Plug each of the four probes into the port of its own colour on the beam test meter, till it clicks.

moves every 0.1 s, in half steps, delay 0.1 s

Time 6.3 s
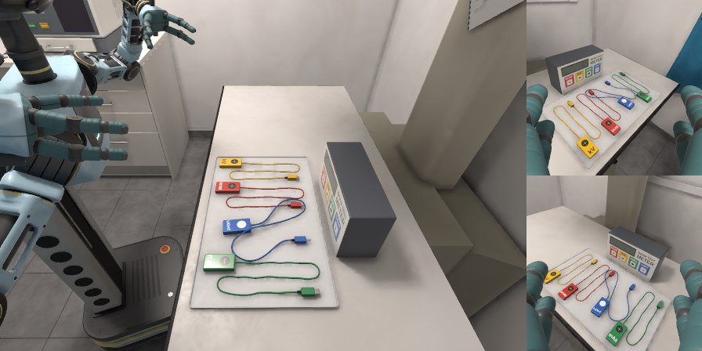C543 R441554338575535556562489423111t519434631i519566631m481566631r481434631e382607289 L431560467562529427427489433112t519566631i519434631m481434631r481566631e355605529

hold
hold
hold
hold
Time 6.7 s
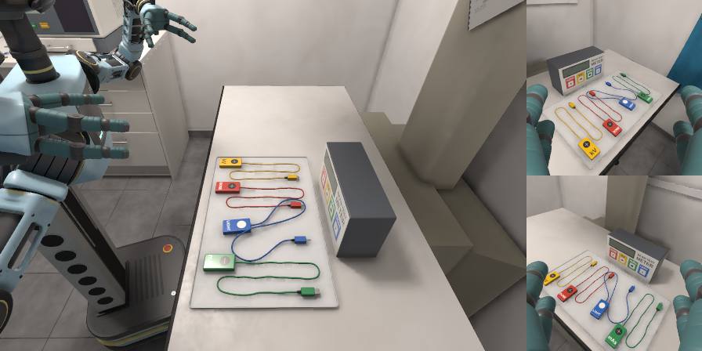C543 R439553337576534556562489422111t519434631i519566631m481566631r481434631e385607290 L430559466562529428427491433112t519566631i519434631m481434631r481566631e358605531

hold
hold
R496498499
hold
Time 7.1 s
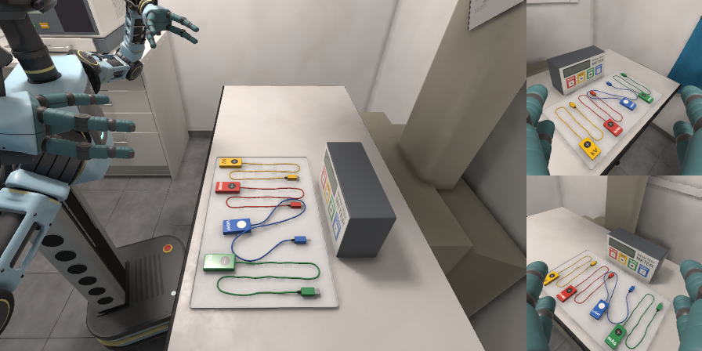C543 R441553338575535556562489423111t519434631i519566631m481566631r481434631e385607290 L431559467562529427427490433112t519566631i519434631m481434631r481566631e358605531

hold
hold
Rt500496498i500504498m500496500r500504500
Rt500485493i500515493m500494501r500506501
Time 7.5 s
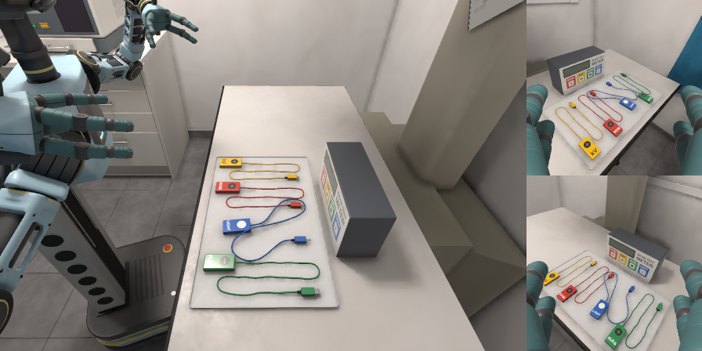C543 R441553338575535556562489423111t519434631i519566631m481565631r481435631e385607290 L431559467562529427427490433112t519566631i519434631m481434631r481566631e358605531

Rt500476486i500522487m500480505r500520505
Rt500478486i500521487m500474505r500526505
Ri500515489m500474504r500526504
Rm500477501r500523501
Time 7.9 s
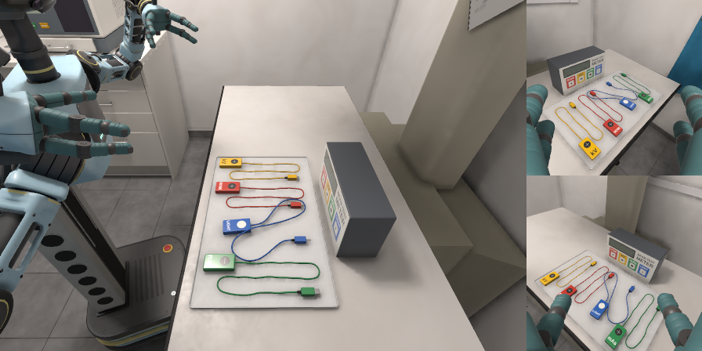C543 R441553338575535556562489423111t519411618i519586620m481546636r481454636e385607290 L431559467562529427427490433112t519566631i519434631m481434631r481566631e358605531

Rm500484499r500516499
Rm500488498r500512498
Ri500501499m500491497r500509497
Rm500492497r500508497
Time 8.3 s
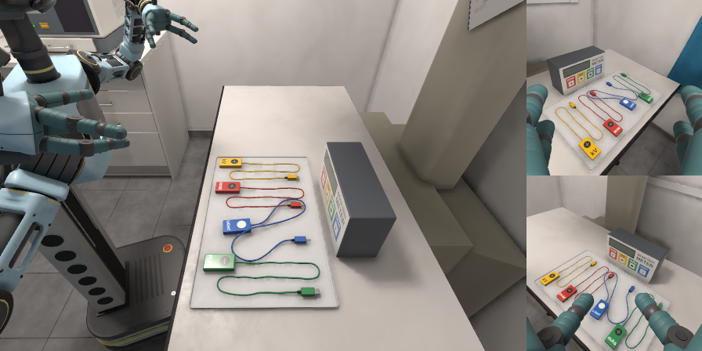C543 R441553338575535556562489423111t519408615i519591616m481527635r481473635e385607290 L431559467562529427427490433112t519566631i519434631m481434631r481566631e358605531

Rm500492497r500508497
Rm500495497r500505497
hold
hold
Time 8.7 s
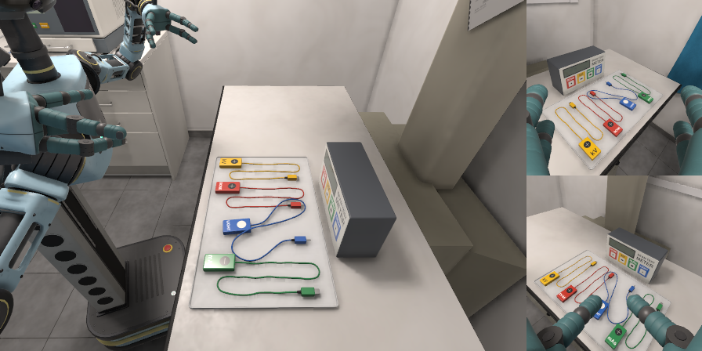C543 R441553338575535556562489423111t519408615i519592615m481519631r481481631e385607290 L431559467562529427427490433112t519566631i519434631m481434631r481566631e358605531

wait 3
R496498501
hold
hold
R498500499
hold
hold
R512506491501502502500
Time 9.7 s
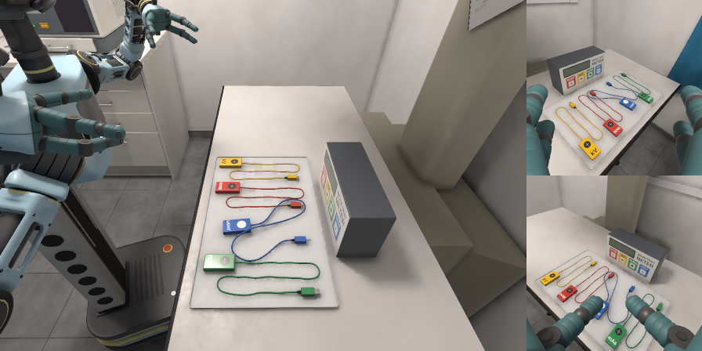C543 R440553338575535556562489423111t519408615i519592615m481519631r481481631e385607290 L431559467562529427427490433112t519566631i519434631m481434631r481566631e358605531

R528512480499506504500
R552522469500510506500
R573532463498512507500
R590544465498512509500
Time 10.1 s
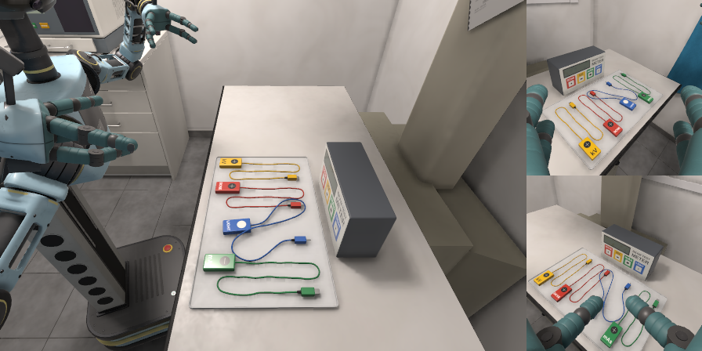C543 R446556334576537553560490420111t519408615i519592615m481519631r481481631e384607290 L431559467562529427427490433112t519566631i519434631m481434631r481566631e358605531

R601550468498512509500
R608556477500512506500
R610560486500512506500e505490496
R610564499499512504500e513486494
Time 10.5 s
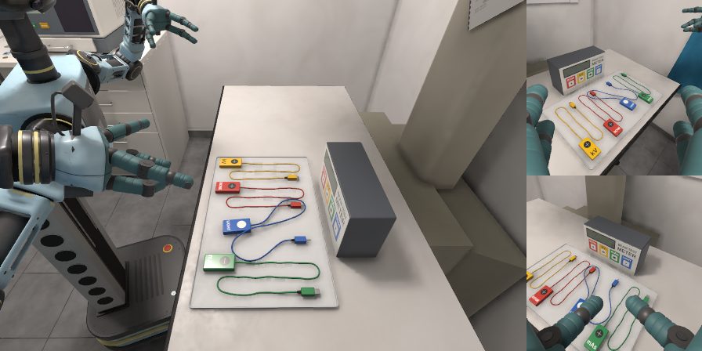C543 R464565329577541548555493417111t519408615i519592615m481519631r481481631e383606290 L431559467562529427427490433112t519566631i519434631m481434631r481566631e358605531

R608566510497512505500e518482491
R603570520497510505500
R599574529499510504500
R593576537499510504500
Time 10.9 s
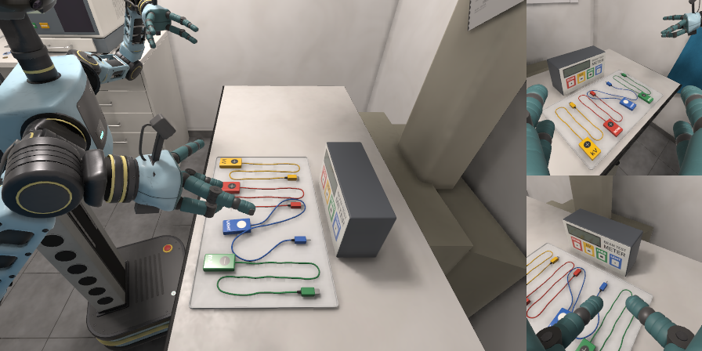C543 R483576330578545543551494414111t519408615i519592615m481519631r481481631e386603289 L431559467562529428427490433112t519566631i519434631m481434631r481566631e358605531

R589578544499510504500e541468491
R583580552499510504500e550470493
R578580559500510506500
R572582565500512506500
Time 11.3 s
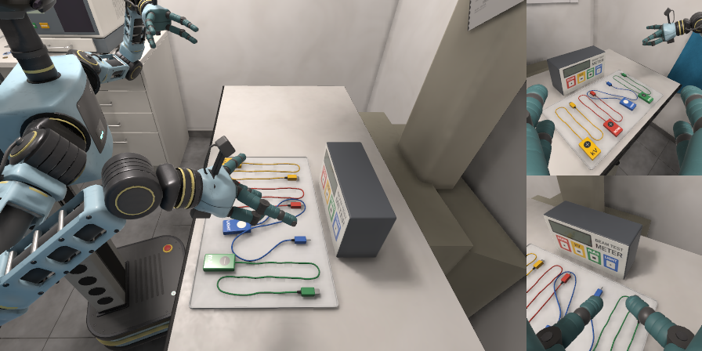C543 R499590338579547539546496411111t519408615i519592615m481519631r481481631e392598287 L431559467562529428427490433112t519566631i519434631m481434631r481566631e358605531

R565582571498514509500
R560582577499516511500
R555580580497520513500
R549570572498528517500
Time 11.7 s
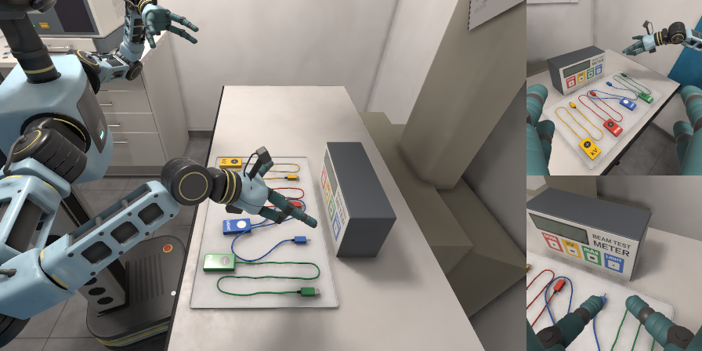C543 R511605350579553532538498408111t519408615i519592615m481519631r481481631e405591287 L431559467562529428427490433112t519566631i519434631m481434631r481566631e358605531

R541560559497532519500
R533550539498536521500
R523548525498536523500
R515550517498534521500
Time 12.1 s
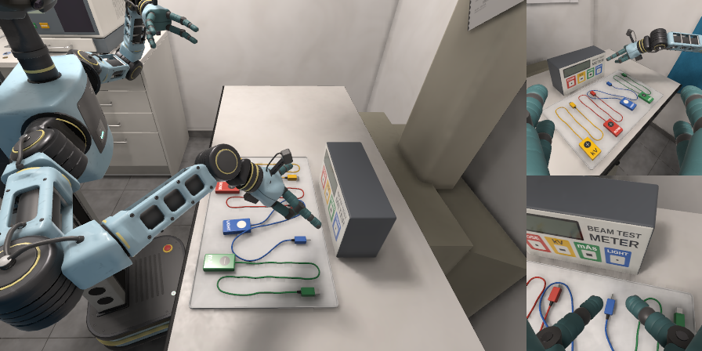C543 R519616359576563516521500402111t519408615i519592615m481519631r481481631e423584293 L431559467562529428427490433112t519566631i519434631m481434631r481566631e358605531

R508550514497530519500
R504546514498522515500
R501538512499516511500
R498524509
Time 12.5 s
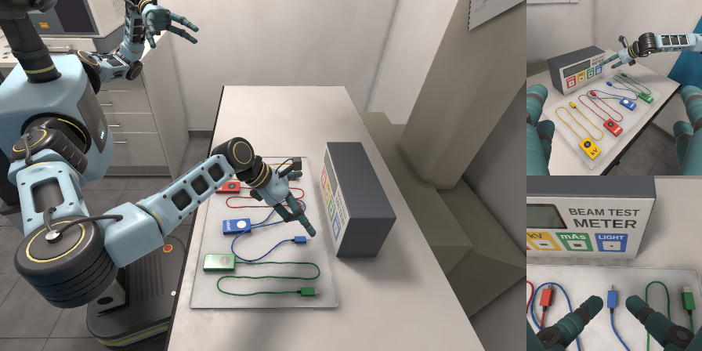C543 R521625361570571503504500400111t519408615i519592615m481519631r481481631e433582299 L431559467562529428427490433112t519566631i519434631m481434631r481566631e358605531

hold
hold
hold
R498516499
R498536501
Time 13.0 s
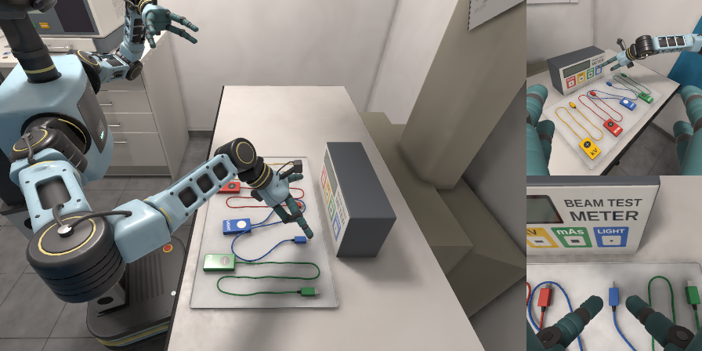C543 R521627361569572501501500400111t519408615i519592615m481519631r481481631e436581301 L431559467562529427427490433112t519566631i519434631m481434631r481566631e358605531

R496564501
R496582501e509508512
R496596499
R496598499
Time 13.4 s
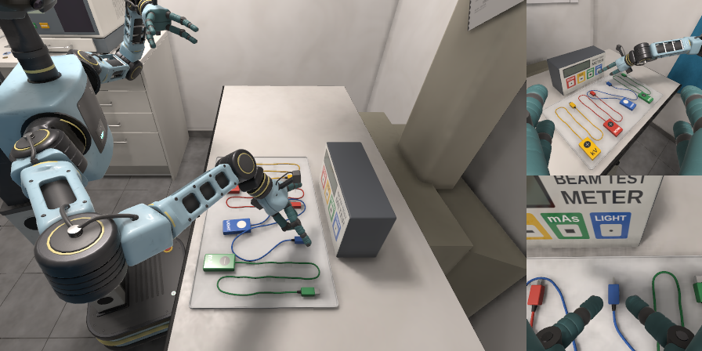C543 R521637362569572501501500400111t519408615i519592615m481519631r481481631e437583301 L431559467562529427427490433112t519566631i519434631m481434631r481566631e358605531

R496588499501500502500
R496570501
R496546499
R496526501
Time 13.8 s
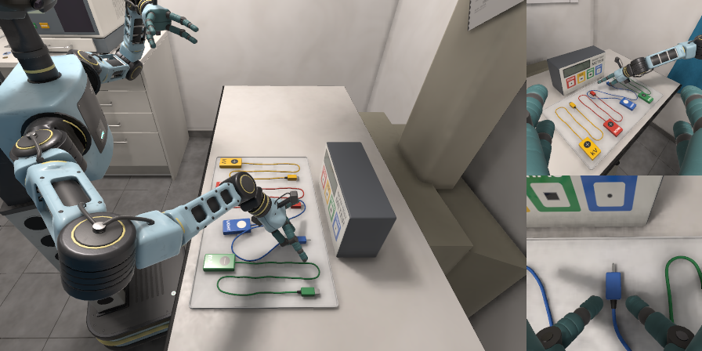C543 R520652362569573501501500400111t519408615i519592615m481519631r481481631e439585304 L431559467562529427427490433112t519566631i519434631m481434631r481566631e358605531

hold
hold
hold
hold
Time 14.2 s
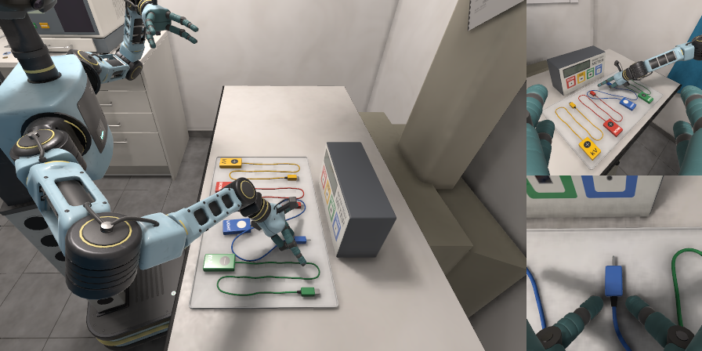C543 R520656362569573501501500400111t519408615i519592615m481519631r481481631e440586304 L431559467562529427427490433112t519566631i519434631m481434631r481566631e358605531

Rm500488499r500512499
hold
hold
hold
Rm500497500r500503500
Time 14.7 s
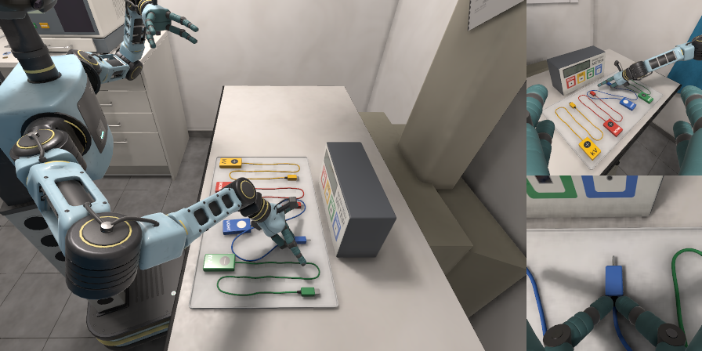C543 R520656362568573501501500400111t519408615i519592615m481509630r481491630e440586304 L431559467562529427427490433112t519566631i519434631m481434631r481566631e358605531

Rm500495499r500505499
Rm500493499r500507499
Rm500491498r500509498
Rm500490496r500511496
Rm500488494r500512494
Rm500487492r500513492
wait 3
R499486498
R500468500
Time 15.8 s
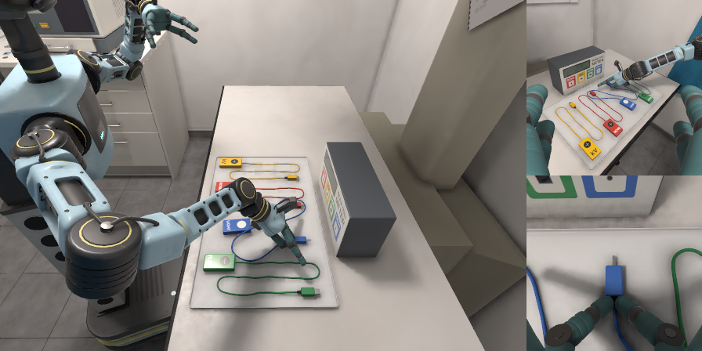C543 R520656362568573501501500400111t519408615i519592615m481508631r481491631e440586304 L431559467562529427427490433112t519566631i519434631m481434631r481566631e358605531

R508442500
R519426503
R541440505501502502500
R558464507e529484529
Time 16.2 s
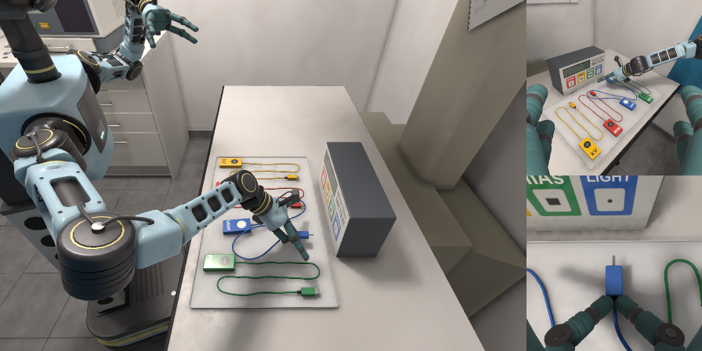C543 R522648362569573501501500400111t519408615i519592615m481508631r481491631e439585303 L431559467562529427427490433112t519566631i519434631m481434631r481566631e358605531

R555484506e532486533
R542492503
R523496502
hold
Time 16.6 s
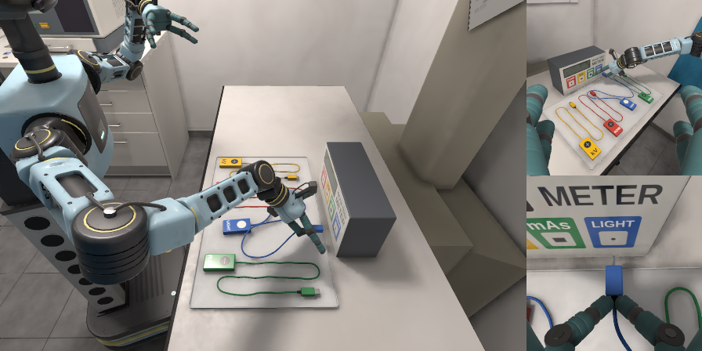C543 R531643363568574501500500400111t519408615i519592615m481508631r481491631e444582308 L431559467562529427427490433112t519566631i519434631m481434631r481566631e358605531

hold
hold
hold
R504500499
R510498499
